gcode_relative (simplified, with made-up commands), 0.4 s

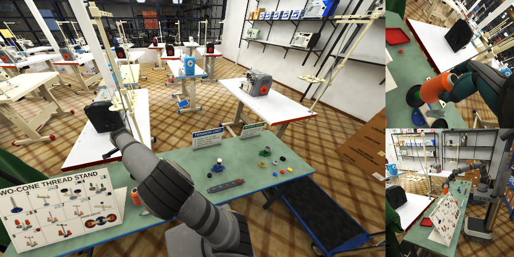R 530 286 257, 0 0 -100, 97 22 0, 43, tips 12 14 104, 17 72 107, 4 68 106. Base. Camera 19 129 775, 71 -27 -64, -36 -93 0

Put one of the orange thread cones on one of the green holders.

G91 G1 X-0.6 Y1.8 Z-16.4 A0.0 B0.0 C0.0 S28.0
